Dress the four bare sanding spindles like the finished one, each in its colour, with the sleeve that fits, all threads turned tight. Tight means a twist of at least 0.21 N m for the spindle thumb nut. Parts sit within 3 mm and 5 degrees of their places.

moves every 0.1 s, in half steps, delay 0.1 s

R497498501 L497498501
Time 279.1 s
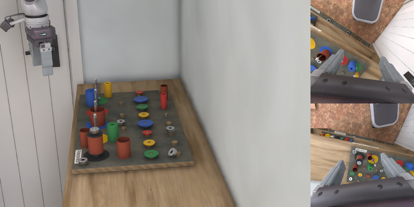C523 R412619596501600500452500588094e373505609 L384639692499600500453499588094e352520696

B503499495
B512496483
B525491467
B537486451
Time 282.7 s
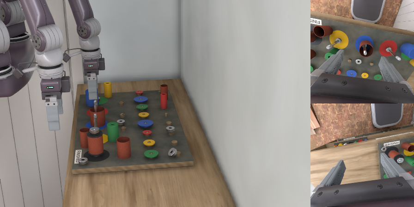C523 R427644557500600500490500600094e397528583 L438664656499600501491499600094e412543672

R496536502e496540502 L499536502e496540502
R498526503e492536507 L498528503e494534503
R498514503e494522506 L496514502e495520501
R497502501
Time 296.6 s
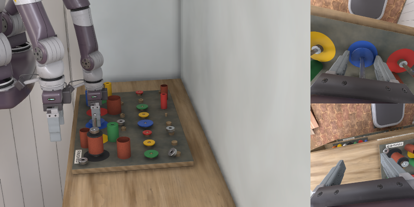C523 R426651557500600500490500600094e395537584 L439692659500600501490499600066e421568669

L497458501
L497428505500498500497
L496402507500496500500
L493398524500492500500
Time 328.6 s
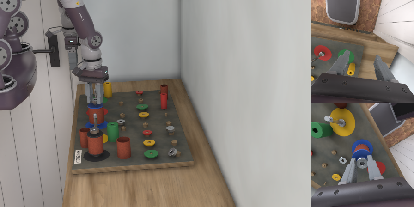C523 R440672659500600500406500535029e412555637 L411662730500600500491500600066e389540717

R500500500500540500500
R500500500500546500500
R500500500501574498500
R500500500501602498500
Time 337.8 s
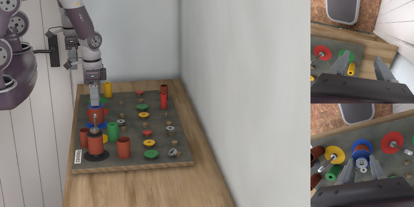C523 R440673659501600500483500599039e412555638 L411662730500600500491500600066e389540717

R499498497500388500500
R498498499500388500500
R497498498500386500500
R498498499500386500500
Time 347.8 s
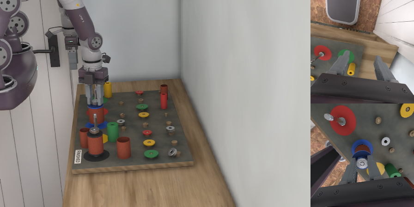C523 R440673659500600500592500461029e412556638 L411662730500600500491500600066e389540717

R498498499501528498500
hold
hold
R498498499500454500510
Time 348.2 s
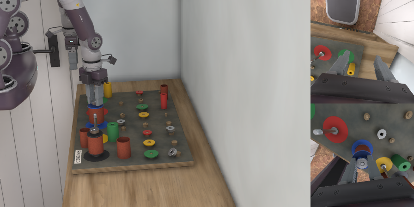C523 R440673659500600501581500442029e412556637 L411662730500600500491500600066e389540717

R498498499498408499500
R498500499498388499500
R498500499500388500500
R499498497500386500500
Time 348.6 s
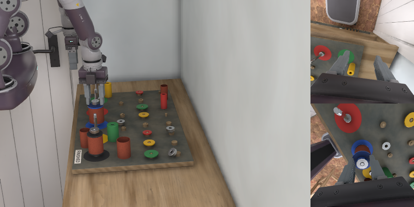C523 R440673659501600500600499500039e412556638 L411662730500600500491500600066e389540717

R499498497500386500500
R499498497500388500500
R497500498499388502500
R497498498499386502500
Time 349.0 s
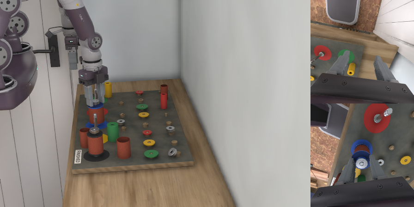C523 R441673659501600500569499573039e412556638 L411662730500600500491500600066e389540717

R498498499500386500500
R499498497500388500500
R499498497500388500500
R498498499500388500500
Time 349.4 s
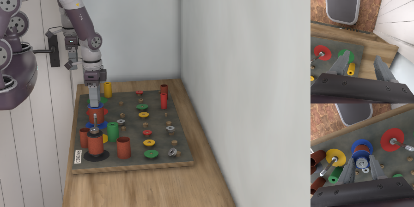C523 R440673659501600500494500600039e412556638 L411662730500600500491500600066e389540717

R498498499500386500500
R498500499499388502500
R499500497499388502500
R499498497500386500500
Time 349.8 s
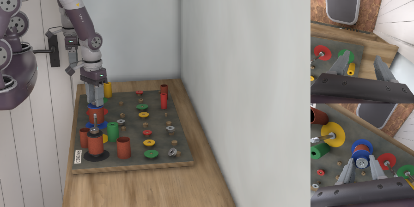C523 R440674659500600500423500564039e412556638 L411662730500600500491500600066e389540717

R498498499500388500500
R497498498500386500500
R498498499500388500500
R499498497500386500500
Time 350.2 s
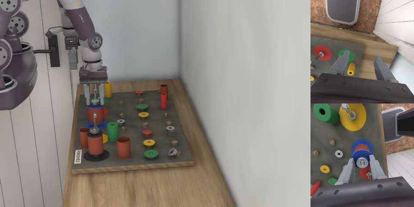C523 R440673659500600500401500487039e413556638 L411662730500600500491500600066e389540717

R498498499500386500500
R497500498500388500500
R498498499500386500500
R499498497500386500500
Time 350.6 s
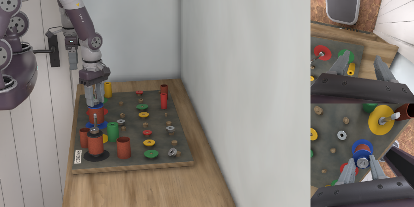C523 R440673659500600500441500419039e413556638 L411662730500600500491500600066e389540717

R499498497500386500500
R498500496500388500500
R498500499500404500481
R498498499500482500500
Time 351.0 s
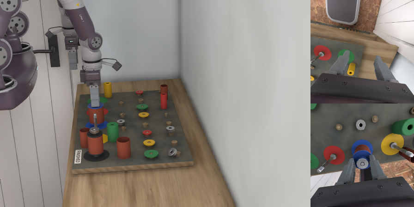C523 R440673659501600500518500402039e413556638 L411662730500600500491500600066e389540717

R498498499500566500500
R498498499501612498500
R498498499501620498500
R497498501501624498500
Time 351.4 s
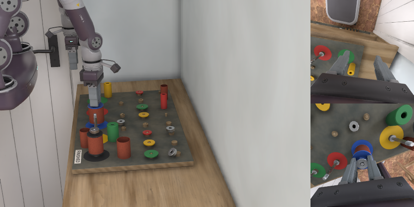C523 R440674659501600500475500403029e413556638 L411662730500600500491500600066e389540717

R497498501502622501500
R497498501503622499500
R499498502501622498500
R499498502500620500500
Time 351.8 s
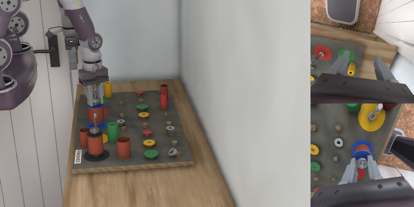C523 R440674659500600500414500448029e413556638 L411662730500600500491500600066e389540717

R499498502500620500500
R499498502501622498500
R500498500501620498500
R500498500501620498500
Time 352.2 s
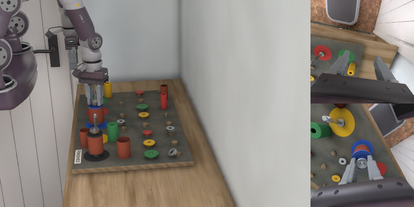C523 R440674659500600500409500542028e413556638 L411662730500600500491500600066e389540717

R500498500501616498500
R500498500501592498500
R500498500501564498500
R500498500501548498500
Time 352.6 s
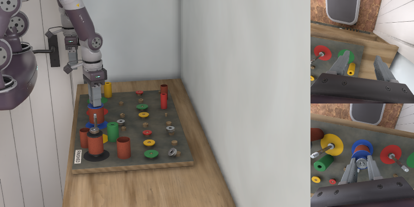C523 R440674659500600500461500592028e413556638 L411662730500600500491500600066e389540717

R500496500501546498500
R500496500501546498500
R500496500500546500500
R500496500500546500500
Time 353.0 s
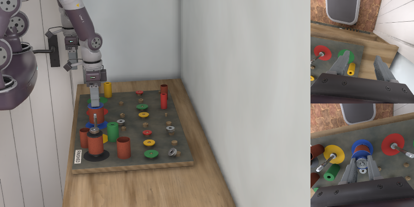C523 R440674659500600500493500600028e413556638 L411662730500600500491500600066e389540717

R500496500501546498500
R498496499501546498500
R498496499500544500500
R498498499500492500500
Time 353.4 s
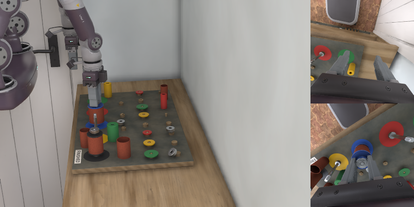C523 R440674659501600500525500597029e413556638 L411662730500600500491500600066e389540717

hold
hold
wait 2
R498498499500506500500
R498498499500514500500
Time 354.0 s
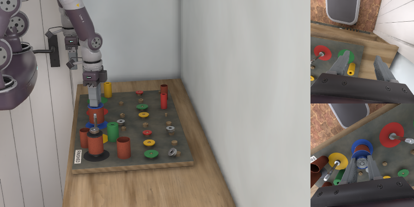C523 R440674659501600500519500598028e413556638 L411662730500600500491500600066e389540717

R497498501500514500500
hold
hold
hold
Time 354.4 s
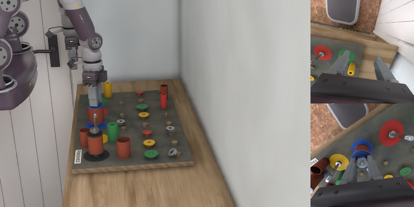C523 R441674659501600500524500597029e412556638 L411662730500600500491500600066e389540717

R497498501500504500510 L475498506
R498494499 L451498513
R499476497 L428498520
R504458489502498501522 L413498526
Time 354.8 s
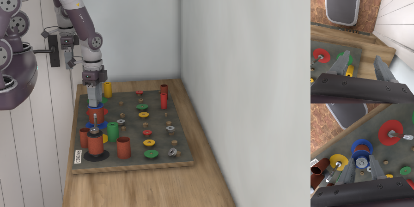C523 R441673659500600500526500597039e412556638 L405662732500600500491500600066e387539717

R527464462502494501500 L414498524
R548482433500490500500 L426498519
R564494417500488500500 L446498513
R569498413500488500500 L464498507
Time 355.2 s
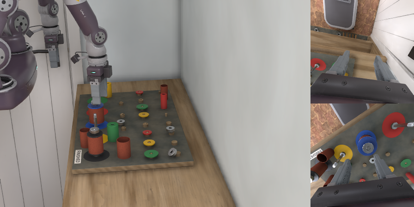C523 R447667650500600501521499598061e413552631 L389662737501600499491501600066e378538721

R569500413498488499500 L481498505
R566500414498488499500 L492498502
R566500414498488499500
R566502414498488499500 L498498499502500501500
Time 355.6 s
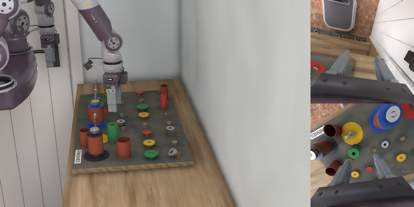C523 R462667633500600501512499599061e420554621 L386662738500600500491500600066e375538721

R566504414498488499500
R566508414498486499500
R565516415498486499500
R562526418498488499500
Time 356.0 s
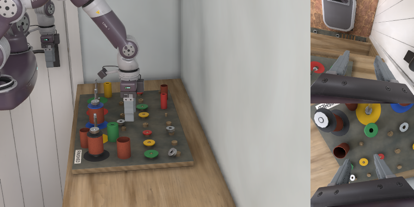C523 R476668615500600501503499600061e428558612 L386662738500600500491500600066e375538721

R559540423499488497500
R553552429499488497500
R541564445498488499500
R525566466498490499500
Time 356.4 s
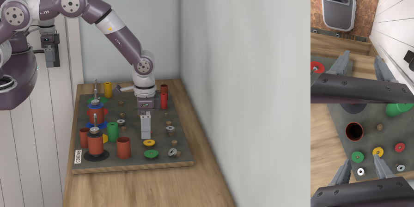C523 R487677600500600501495499600061e437569603 L386662738500600500491500600066e375538721

R513554482499492497500
R504536493
R498518499
hold
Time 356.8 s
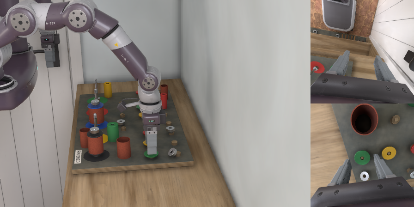C523 R490686597500600501490499600061e442579600 L386662738500600500491500600066e375538721

hold
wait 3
R499498502
hold
hold
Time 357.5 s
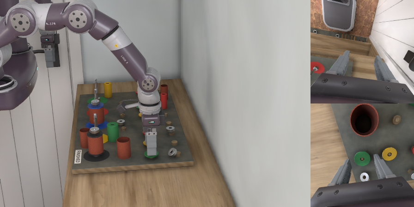C523 R490687597500600501490499600061e442580600 L386662738500600500491500600066e375538721

hold
R500510500
R500518500
R500518500
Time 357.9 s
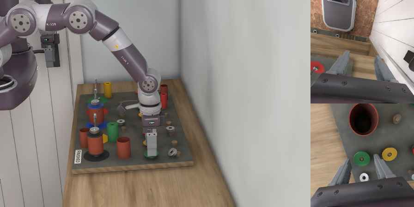C523 R490689597500600501490499600061e442581600 L386662738500600500491500600066e375538721

R498514499
R498508499
R498504499
hold
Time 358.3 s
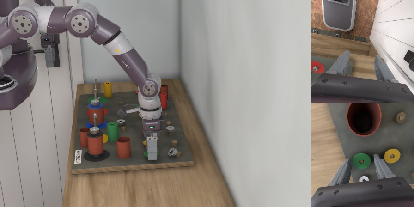C523 R491692597500600501490499600061e443583600 L386662738500600500491500600066e375538721

R497500501
R497498501498500499479
hold
R498498499500500500500
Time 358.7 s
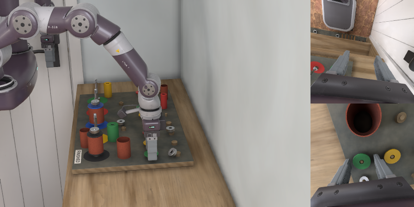C523 R491692597501600500490500600047e443583600 L386662738500600500491500600066e375538721

hold
R498494499
R496474502
R495448509
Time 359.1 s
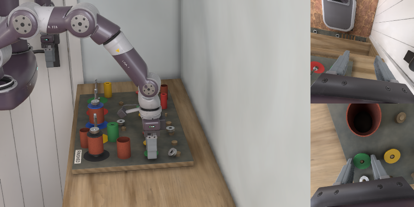C523 R490691597500600500490500600045e443583600 L386662738500600500491500600066e375538721

R487426527
R475418548
R465426568
R459442583
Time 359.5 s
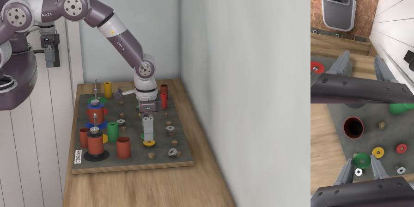C523 R487676604501600500490500600045e438572604 L386662738500600500491500600066e375538721

R457458590
R454468596
R453476597
R450482598
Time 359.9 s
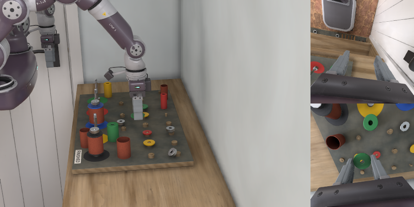C523 R479668623501600500490500600045e431562614 L386662738500600500491500600066e375538721

R450488598
R450492598
R452496599
R452498599
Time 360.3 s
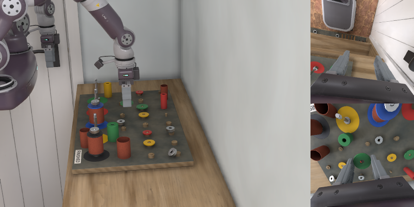C523 R470666641501600500490500600045e425558625 L386662738500600500491500600066e375538721

R451498601
R452498599
R453500597
R452500599
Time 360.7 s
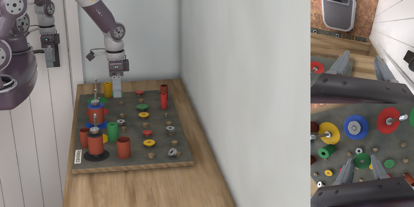C523 R459666665501600500490500600045e419558636 L386662738500600500491500600066e375538721

R452500599
R451500601
R452502599
R453500597
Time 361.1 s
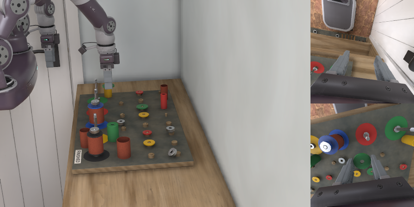C523 R450666683500600500490500600045e414561648 L386662738500600500491500600066e375538721

R452500599500500500500
R452500599
R456504592
R463508576
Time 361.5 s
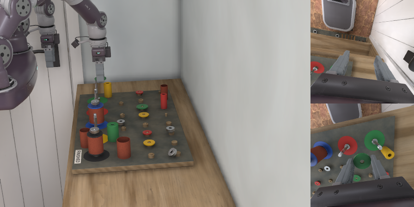C523 R441666704500600499490501600045e409567659 L386662738500600500491500600066e375538721

R473510554
R484512532
R492508514
hold
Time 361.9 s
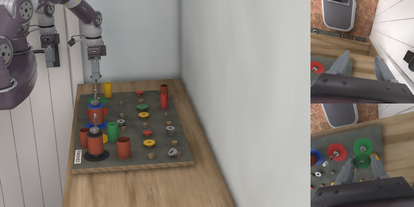C523 R435669716500600499490501600045e406573666 L385662738500600500491500600066e375538721

hold
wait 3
R499500497
hold
hold
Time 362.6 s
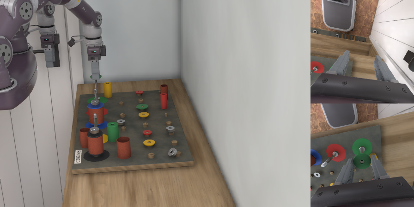C523 R435669717500600500490500600045e406574666 L386662738500600500491500600066e375538721

R499498497
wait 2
R497498498
R495500497503500499500
R497504498
R497508498
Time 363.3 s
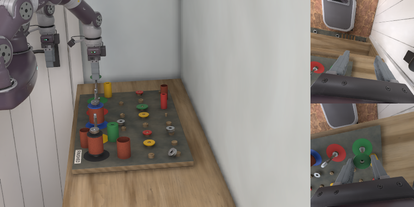C523 R435669717500600500490500600045e406573666 L386662738500600500491500600066e375538721

R498512499
R498516499
R499530497
R499548497
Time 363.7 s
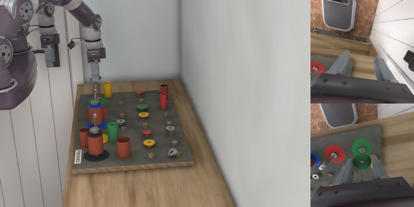C523 R434671717500600501490499600045e406575667 L386662738500600500491500600066e375538721

R498556499
R498556499
R499554497
R499552497
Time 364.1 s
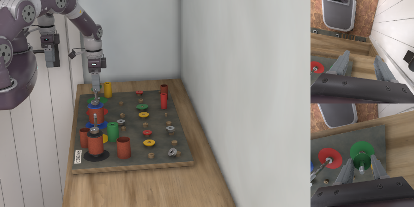C523 R434683717500600500490500600045e407582669 L386662738500600500491500600066e375538721

R499538497
R498520499
hold
hold
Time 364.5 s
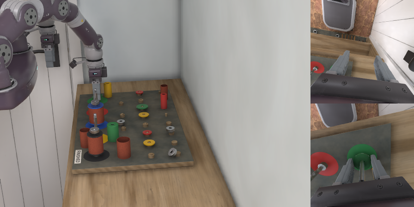C523 R434691717500600501490499600045e408588670 L386662738500600500491500600066e375538721

R499498497
hold
R499498497500500500510
hold
hold
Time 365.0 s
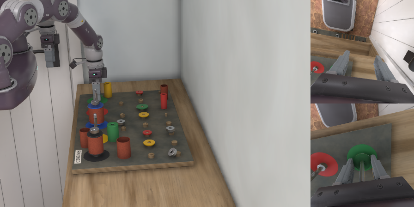C523 R434691717500600501490499600053e408588670 L386662738500600500491500600066e375538721

R498498499
R498494499
R498472499
R499444497
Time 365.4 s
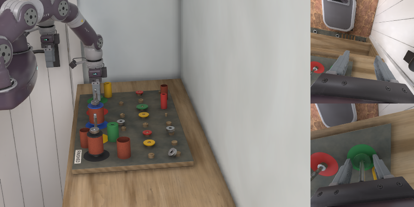C523 R434690717500600501490499600055e408588670 L386662738500600500491500600066e375538721

R499416497
R499400495
R497400477
R496412456
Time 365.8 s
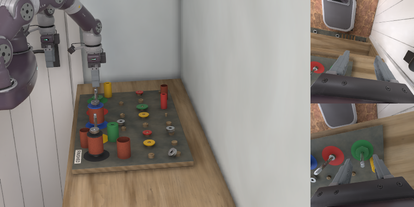C523 R434673716501600501490499600055e406577667 L386662738500600500491500600066e375538721

R495438425
R493466401
R492484387
R491494384 L503498495
